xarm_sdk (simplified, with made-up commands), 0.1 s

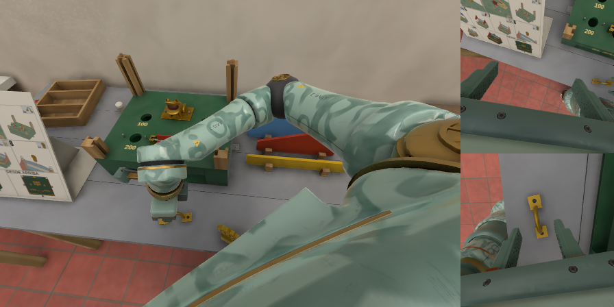R 333 -6 98, 11 18 -98, 88 -48 1, 49. L 484 221 432, 44 -2 -90, -54 -80 -25, 110. Base. Head -34 54. Camera 104 -41 571, 48 -33 -81, -57 -82 0
right.set_servo_cartesian([332.5, -5.7, 98.3, 179.6, -12.2, 61.2])
right.set_gripper_position(378)
left.set_servo_cartesian([484.1, 220.7, 431.8, -164.6, -21.0, -39.5])
left.set_gripper_position(850)
base.move(0.0, 0.0, 0.0)
head.move(-34.5, 54.4)

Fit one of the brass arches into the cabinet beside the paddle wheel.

right.set_servo_cartesian([332.8, -4.2, 87.0, 180.1, -11.7, 61.1])
right.set_gripper_position(270)
base.move(0.0, -0.1, 0.0)
head.move(-34.4, 54.4)
